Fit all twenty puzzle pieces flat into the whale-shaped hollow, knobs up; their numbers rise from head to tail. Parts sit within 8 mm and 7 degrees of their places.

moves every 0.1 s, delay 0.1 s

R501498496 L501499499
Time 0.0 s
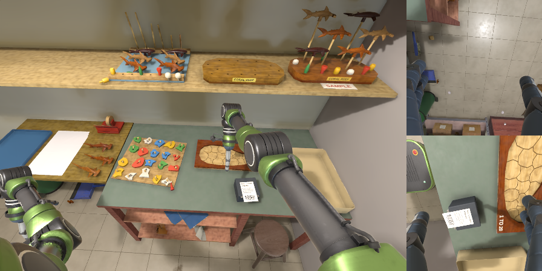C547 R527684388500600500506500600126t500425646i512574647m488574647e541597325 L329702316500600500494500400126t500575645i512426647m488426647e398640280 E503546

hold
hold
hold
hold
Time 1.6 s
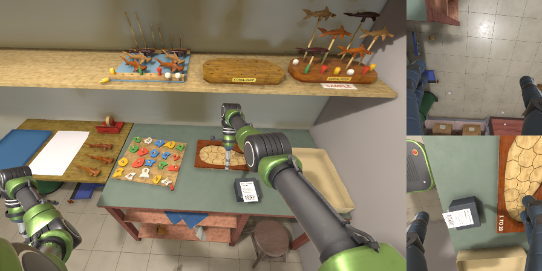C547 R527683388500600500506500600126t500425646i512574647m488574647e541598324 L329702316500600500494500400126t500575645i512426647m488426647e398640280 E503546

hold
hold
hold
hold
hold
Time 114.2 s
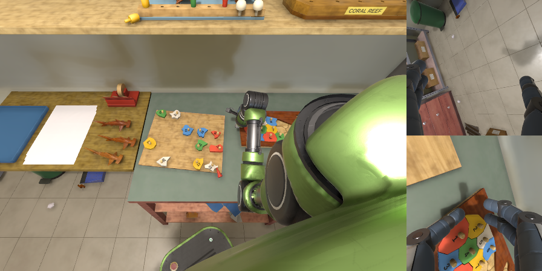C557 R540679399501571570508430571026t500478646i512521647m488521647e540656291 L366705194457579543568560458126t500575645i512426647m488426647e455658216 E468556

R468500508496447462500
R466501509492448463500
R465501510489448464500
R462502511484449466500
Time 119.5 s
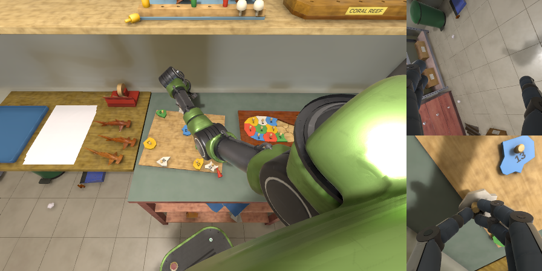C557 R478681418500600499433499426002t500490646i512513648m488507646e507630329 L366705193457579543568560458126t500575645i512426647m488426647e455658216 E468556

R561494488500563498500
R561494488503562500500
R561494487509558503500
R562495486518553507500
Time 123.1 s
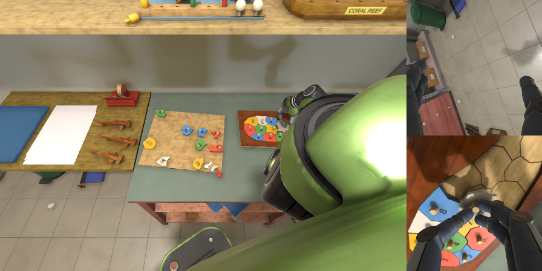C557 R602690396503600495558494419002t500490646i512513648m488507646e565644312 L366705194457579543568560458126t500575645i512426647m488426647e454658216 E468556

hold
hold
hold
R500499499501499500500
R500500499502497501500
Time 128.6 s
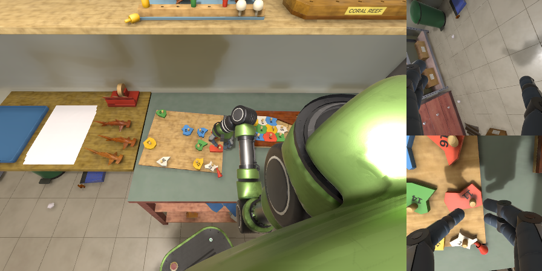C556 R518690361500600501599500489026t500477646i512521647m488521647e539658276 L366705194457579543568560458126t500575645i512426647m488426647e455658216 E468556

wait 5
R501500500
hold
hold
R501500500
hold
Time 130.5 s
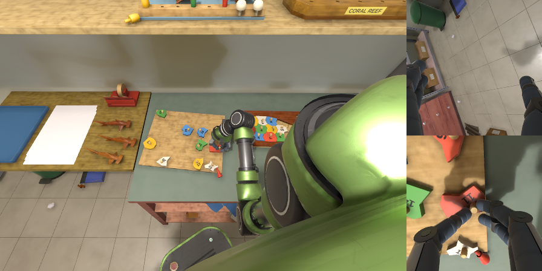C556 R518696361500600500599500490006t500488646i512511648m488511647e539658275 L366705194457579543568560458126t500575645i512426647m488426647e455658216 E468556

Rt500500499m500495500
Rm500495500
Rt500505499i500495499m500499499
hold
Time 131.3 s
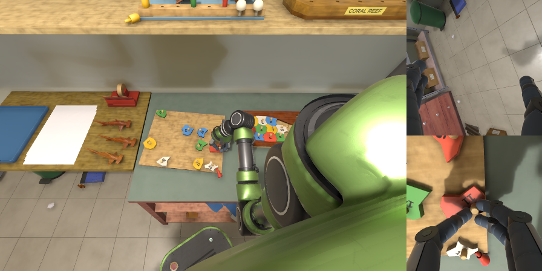C556 R518696361500600500599500490003t500489646i512511648m488507646e539658275 L366705194457579543568560458126t500575645i512426647m488426647e455658216 E468556

R502470501500499500500
R506465503500498500500
R517468508501493500500
R531473515504488501500
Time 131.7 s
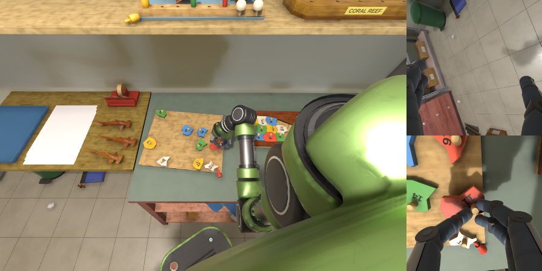C556 R521686363500600501600500493003t500489646i512512648m488507646e539658279 L366705194457579543568560458126t500575645i512426647m488426647e455658216 E468556

R547478523514484502500
R560482528524482501500
R567484530533478496500
R569486530538474488500
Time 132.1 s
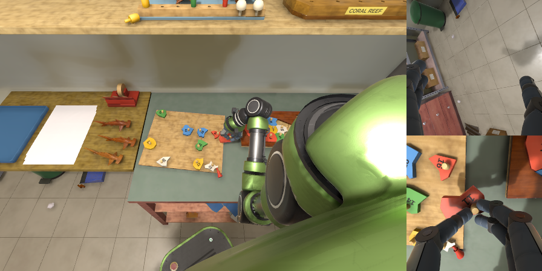C557 R535681371497598520599501510003t500489646i512512648m488507646e541657282 L366705194457579543568560458126t500575645i512426647m488426647e455658216 E468556

R564488528537469478500
R557490526534465469500
R548491523527462462500
R541493520521460458500
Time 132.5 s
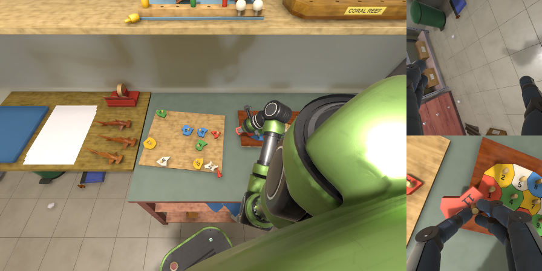C556 R554677380508583555587467537003t500489646i512512648m488507646e542658280 L366705194457579543568560458126t500575645i512426647m488426647e454658216 E468556

R536495517513458455500
R533496515507457454500
R530497515500456454500
R529498515494456456500
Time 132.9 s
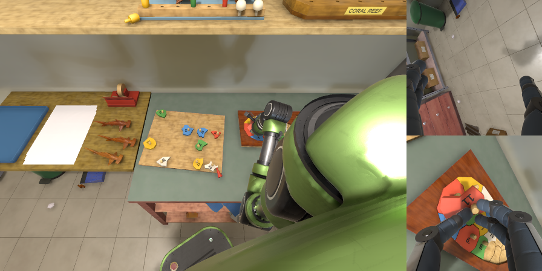C556 R565676386516570570539430560003t500489646i512512648m488507646e542657281 L366705194457579543568560458126t500575645i512426647m488426647e454658216 E468556

R529499515488456458500
R530501516482457460500
R533502517475457463500
R536504520469458467500
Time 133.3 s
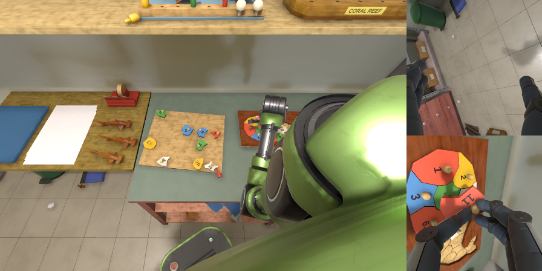C556 R574676391514573566477437574003t500489646i512512648m488507646e543656290 L366705194457579543568560458126t500575645i512426647m488426647e455658216 E468556

R543506524463459475500
R549508528458461484500
R553509529457468494500t500502499i500494498
R552509528459476503500
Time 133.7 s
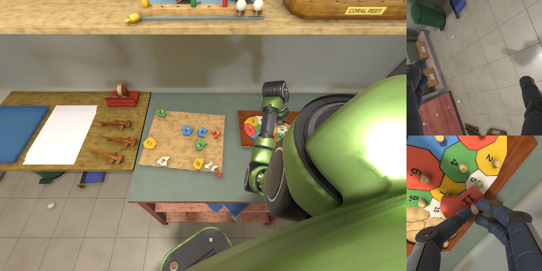C557 R588679399510592537435478573003t500489646i512512648m488507646e550648311 L366705194457579543568560458126t500575645i512426647m488426647e455658216 E468556

R545508524465485508500
R538508519472491510500
R531511514481491508500
R527516511490489505500
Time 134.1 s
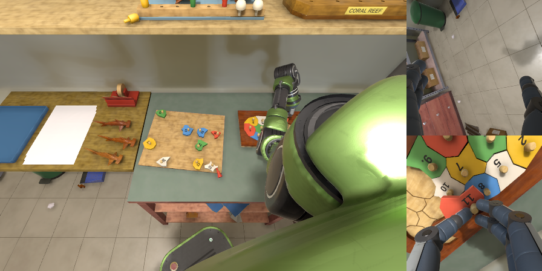C557 R601683406498600505426495567003t500489646i512511648m488507646e560630333 L366705193457579543568560458126t500575645i512426647m488426647e454658216 E468556

R519521507496490502500
R512524504
R505519501
hold
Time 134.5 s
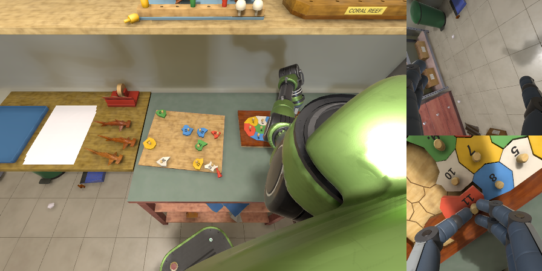C557 R606690408496600501420496560003t500489646i512511648m488507646e564625337 L366705193457579543568560458126t500575645i512426647m488426647e454658216 E468556

hold
hold
hold
hold
hold
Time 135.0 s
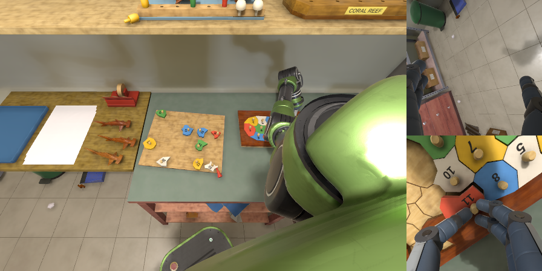C557 R606691408496600501420496560003t500489646i512511648m488507646e564625337 L366705194457579543568560458126t500575645i512426647m488426647e454658216 E468556

hold
R499498498
hold
hold
R499498499
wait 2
R499498499500499501500
R499498499500497503500
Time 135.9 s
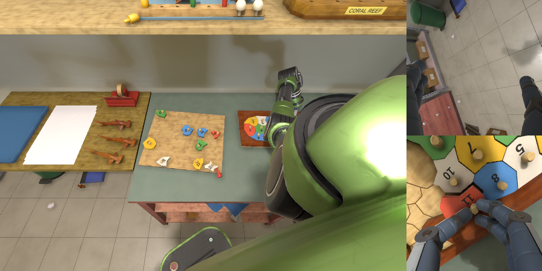C557 R606691408496600501420496560003t500489646i512511648m488507646e563625337 L366705194457579543568560458126t500575645i512426647m488426647e454658216 E468556

R499499498499496504500
R500500498
R500502498
R500504499
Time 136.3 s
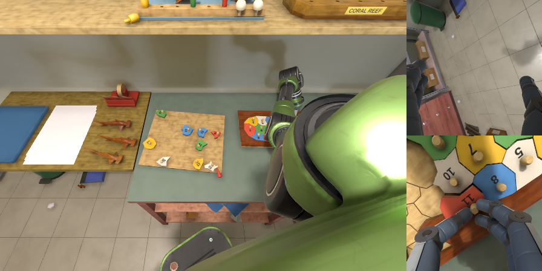C557 R605691408493600500418494557003t500489646i512511648m488507646e564624337 L366705194457579543568560458126t500575645i512426647m488426647e454658216 E468556

R500505499
R500506499
R499506499
R499506498
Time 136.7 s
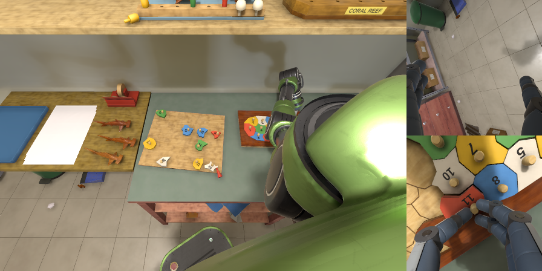C557 R605693408493600500418494557003t500489646i512511648m488507646e564624338 L366705194457579543568560458126t500575645i512426647m488426647e454658216 E468556

R499506499500499500500
R500506498
R499505499500499498500
R499503499501500494500
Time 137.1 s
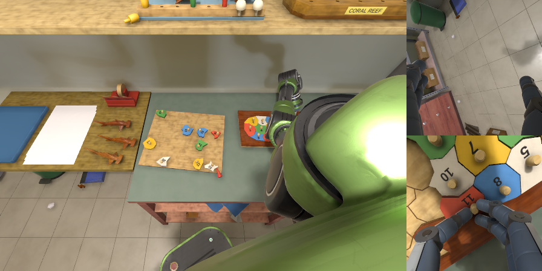C557 R605695408493600500418494557003t500489646i512511648m488507646e564623338 L366705194457579543568560458126t500575645i512426647m488426647e454658216 E468556

R498501499501500492500
hold
hold
hold
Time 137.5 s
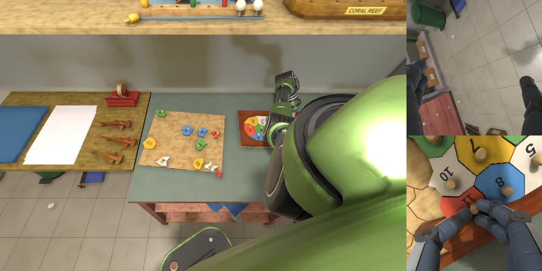C557 R605695408499600500418499557003t500488646i512511648m488507646e562625337 L366705194457579543568560458126t500575645i512426647m488426647e454658216 E468556

R500499499
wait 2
Rt500502500i500497499
Rt500501500i500499500
Rt500499500i500501500m500502500
Rt500497500i500503500m500503500
Rt500496500i500504500m500505500
R500498499t500493499i500508499m500508500
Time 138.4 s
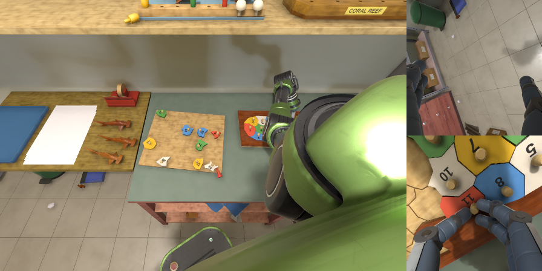C557 R605696408500600500418500557009t500486646i512513648m488510646e562626337 L366705194457579543568560458126t500575645i512426647m488426647e454658216 E468556

R500489499t500491499i500509499m500511500
R498479498i500507499m500509501
R490472496500501500500t500496500i500503500
R479471494500503500500t500499500i500501500
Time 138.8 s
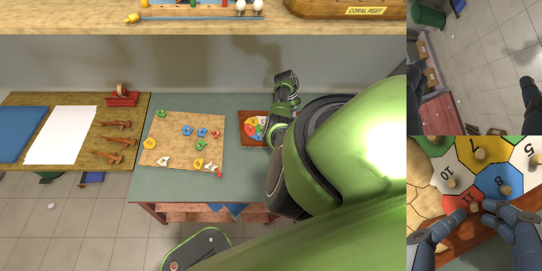C557 R605692408500600501418500557025t500478645i512521647m488519646e562627336 L366705193457579543568560458126t500575645i512426647m488426647e454658216 E468556

R464474491502505499500
R450479487506506498500m500501500
R436484484514503495500
R426486480522500493500
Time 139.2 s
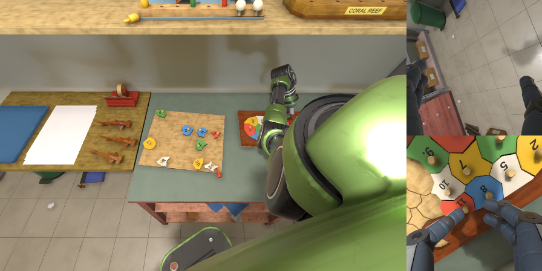C557 R594685405501600504420499561026t500477645i512521647m488521647e554635329 L366705193457579543568560458126t500575645i512426647m488426647e454658216 E468556

R419489477527499494500
R414490475530502497500
R412491475532506503500
R411492475533511510500
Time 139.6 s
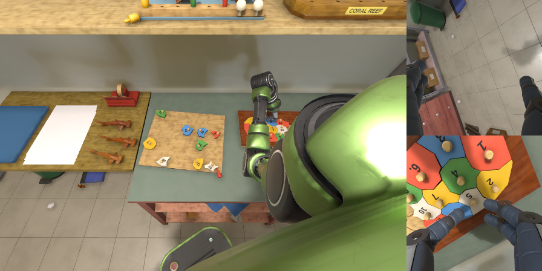C557 R567681399508593535421484559027t500477645i512521647m488521647e542650308 L366705194457579543568560458126t500575645i512426647m488426647e455658216 E468556

R412493476532518519500
R413494476529524529500
R415495477524530537500
R418496478517534544500
